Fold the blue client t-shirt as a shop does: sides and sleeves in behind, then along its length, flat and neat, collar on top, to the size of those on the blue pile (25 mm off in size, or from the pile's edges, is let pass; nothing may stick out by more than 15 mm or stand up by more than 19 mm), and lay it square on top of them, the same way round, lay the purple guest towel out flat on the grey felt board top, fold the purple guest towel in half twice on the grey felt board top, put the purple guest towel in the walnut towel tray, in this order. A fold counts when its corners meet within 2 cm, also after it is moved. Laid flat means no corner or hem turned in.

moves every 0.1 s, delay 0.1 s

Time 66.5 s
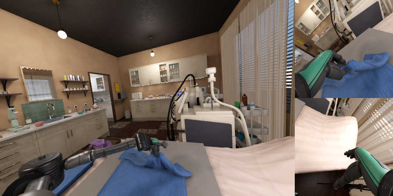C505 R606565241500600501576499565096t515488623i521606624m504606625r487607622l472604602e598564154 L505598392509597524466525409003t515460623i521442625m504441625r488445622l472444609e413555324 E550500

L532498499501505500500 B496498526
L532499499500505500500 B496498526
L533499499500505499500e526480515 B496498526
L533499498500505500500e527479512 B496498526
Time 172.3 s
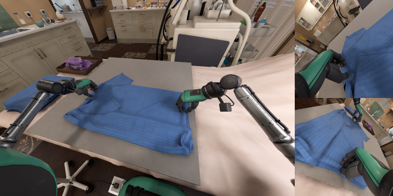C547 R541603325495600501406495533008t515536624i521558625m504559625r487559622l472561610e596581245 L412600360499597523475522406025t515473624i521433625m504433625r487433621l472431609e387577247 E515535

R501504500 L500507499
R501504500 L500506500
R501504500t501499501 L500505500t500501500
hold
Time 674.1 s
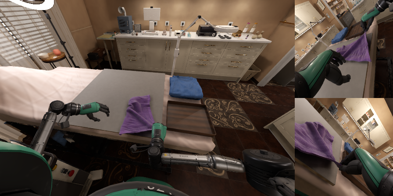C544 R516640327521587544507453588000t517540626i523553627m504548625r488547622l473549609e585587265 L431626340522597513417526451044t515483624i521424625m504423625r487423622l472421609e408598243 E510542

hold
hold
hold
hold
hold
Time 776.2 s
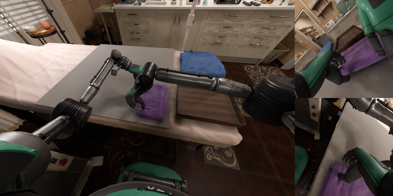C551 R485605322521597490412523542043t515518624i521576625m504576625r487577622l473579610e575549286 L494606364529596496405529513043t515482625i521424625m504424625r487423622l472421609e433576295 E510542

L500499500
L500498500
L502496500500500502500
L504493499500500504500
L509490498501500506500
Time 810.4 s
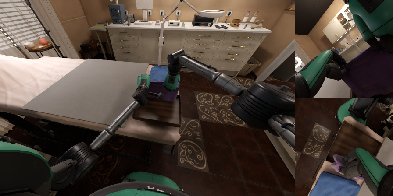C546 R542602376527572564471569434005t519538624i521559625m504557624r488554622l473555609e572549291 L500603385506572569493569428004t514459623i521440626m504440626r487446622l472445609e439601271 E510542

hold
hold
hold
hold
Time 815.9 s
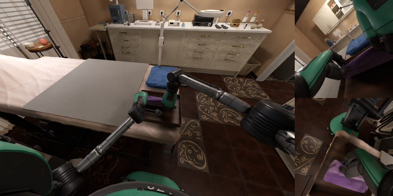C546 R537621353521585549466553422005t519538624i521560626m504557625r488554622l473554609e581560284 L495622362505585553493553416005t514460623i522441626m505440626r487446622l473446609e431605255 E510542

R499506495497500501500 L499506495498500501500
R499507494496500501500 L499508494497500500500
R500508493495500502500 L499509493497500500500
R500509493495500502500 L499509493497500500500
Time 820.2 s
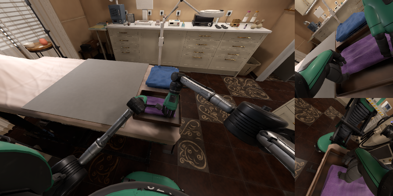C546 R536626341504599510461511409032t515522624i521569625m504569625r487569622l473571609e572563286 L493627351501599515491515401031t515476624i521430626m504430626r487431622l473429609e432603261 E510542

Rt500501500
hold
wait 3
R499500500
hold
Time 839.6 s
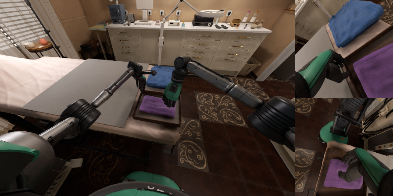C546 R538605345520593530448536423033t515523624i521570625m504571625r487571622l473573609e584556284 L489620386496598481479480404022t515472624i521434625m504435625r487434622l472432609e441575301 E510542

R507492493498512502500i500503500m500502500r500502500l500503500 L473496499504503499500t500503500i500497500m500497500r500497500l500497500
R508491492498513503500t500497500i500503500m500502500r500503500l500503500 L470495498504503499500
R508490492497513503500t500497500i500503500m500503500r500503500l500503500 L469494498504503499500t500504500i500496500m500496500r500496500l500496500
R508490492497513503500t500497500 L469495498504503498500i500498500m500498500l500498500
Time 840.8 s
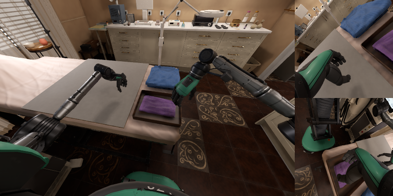C546 R547594336520598510412522458053t515513624i521581625m504581626r487581622l473584610e599557275 L454615386499600499467499406046t515483624i521423625m504423625r487422622l472420610e412579288 E510542

R502498498i500501500m500501500r500501500 L494498500
L498499500500500500500
L500500500
hold
Rt500499500i500501500m500501500r500501500l500501500 L499500499t500501500i500499500m500499500r500499500l500499500
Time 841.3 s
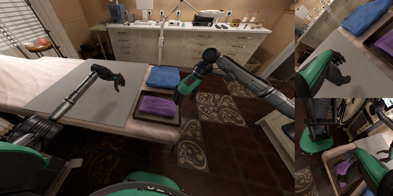C546 R548593335519598508410520462054t515512624i521582625m504582626r487582622l472584610e600557274 L451614386499600500467500406050t515486624i521421625m504421625r487421622l472419610e410578286 E510542

R502499497500502500500 L498497494501500499500
R505497493500505501500t500497500i500502500m500502500r500502500l500502500 L497494489502500499500t500502500i500497500m500498500r500497500l500497500
R508495489500509502500 L495490481503500499500t500502500m500498500
R511494485500512503500i500502500m500502500r500502500l500502500 L492487475503500499500t500502500m500498500
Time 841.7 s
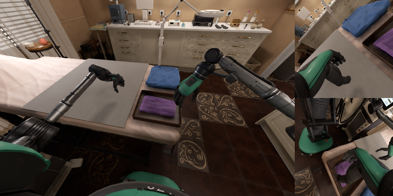C546 R549593333518598507408520466058t515511624i521583625m504583625r487584622l472586610e602557272 L450613383500600502467502406053t515487624i521419625m504419625r487419622l472416610e408579284 E510542

R514493482500515504500t500497500i500503500m500502500r500503500l500502500 L490485469504500498500t500503500i500497500m500497500r500497500l501497500
R515492480500517505500t500498500i500502500 L489483466505500498500i500498500r500498500l501498500
R516492479500517505500t500496500i500503500m500503500r500503500l500502499 L489482464505500498500t500505500i500496500m500496500r500496500l501498500e466486466
R516492479500517505500t500498500 L489481463505501498500t500502500i500498500m500498500r500498500l500499500
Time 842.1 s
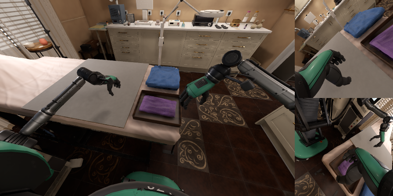C546 R554590326513599504402514487063t514508624i521586625m504585625r487587622l472589609e611558262 L446606370503600509467509406059t515490624i521416625m504416625r487416622l473413610e397577273 E510542

R516492479499517505500t501496500i500504500m500504500r500504500l500504499 L488481463505501498500t500505500i500495500m500495500r500495500l500497499
R516492479499518505500t501498500i500502500m500502500r500502500l500504499 L489482464505500498500t500502500i500498500m500498500r500498500
R516492479500517505500t500496500i500504500m500504500r500504500l500506498 L489482464505500498500t500505500i500495500m500495500r500495500l500495498e481484461
R516492480500517505500t500498500i500502500m500502500r500501500l500503499 L490482465504500498500t500502500i500498500m500498500r500498500l500497499e490497458
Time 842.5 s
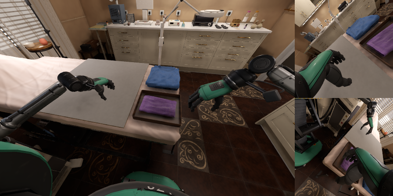C546 R561586317507600501401507512070t515504624i521589625m504589625r487590622l473591609e620555247 L442598355505598517467518407067t515494624i521412625m504412625r487412622l473410609e383568258 E510542

R515493481499515504500t500496500i500504500m500504500r500504500l500504499 L490483468504500498500t500505500i500495500m500495500r500495500l500496499
R513494484499513503500t500498500i500502500m500502500r500502500l500502499 L490485472504500498500t500502500i500498500m500498500r500498500l500498500
R509496488500510503500t500497500i500502500m500503500r500503500l500503499 L492490479t500504500i500497500m500497500r500496500l500498499
R506497492500507502500i500501500 L493493486501500499500
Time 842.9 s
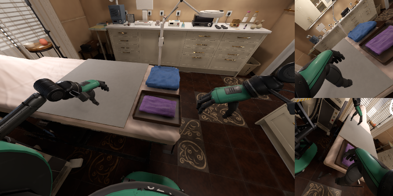C546 R567584310501600500405501532077t515501624i521593625m504593625r487593622l473593608e626548232 L438592343508597524467525409075t515498624i521408626m504408625r487407622l473406607e382570241 E510542

R503498496500504501500 L496497493
L498499498
R500500500
hold
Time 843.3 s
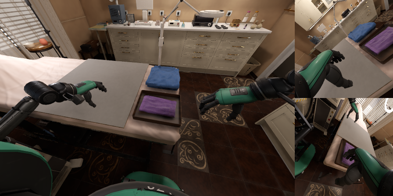C546 R568583308500600501407500537080t515499624i521594625m504594625r487595622l473596607e627545227 L437590340509597524467526409079t515501624i521406626m504406625r487405622l473408608e383572236 E510542

hold
hold
hold
hold
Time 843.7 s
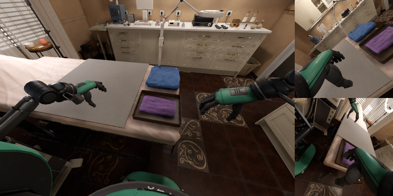C546 R568583308500600500407500537080t515499624i521594625m504594625r487595622l473596607e627545227 L437590340509597524467526409079t515501624i521406626m504406625r487405622l473408608e383572236 E510542

hold
hold
hold
hold
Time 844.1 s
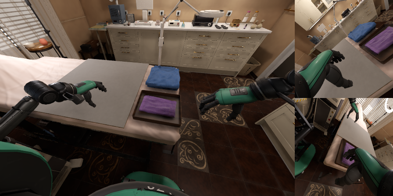C546 R568583308500600500407500537080t515499624i521594625m504594625r487595622l473596607e627545227 L437590340509597524467525409079t515501624i521406626m504406625r487405622l473408608e383572236 E510542

done
